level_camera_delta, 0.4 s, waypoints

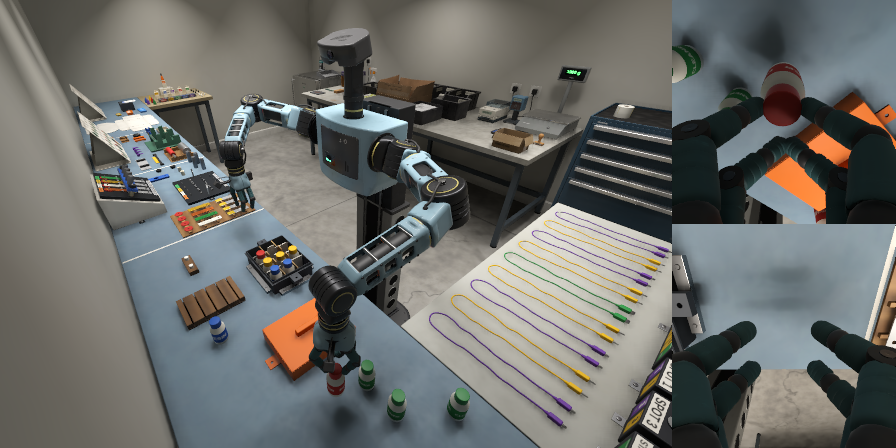R -377 620 1031, 0 100 0, -62 0 78, 41, tips 19 -29 131, 19 29 131, -19 28 131, -19 -28 131. L -19 629 378, 0 100 0, -99 0 12, 23, tips 19 18 131, 19 -21 131, -19 -4 131, -19 7 131. Base. Camera 768, -2 57 82, 100 3 0

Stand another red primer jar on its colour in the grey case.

R500500500500500500499t500499500i500500500m500500500r500500500 L463454583500500500485t500491497i500517494m500516492r500485493 B500500500
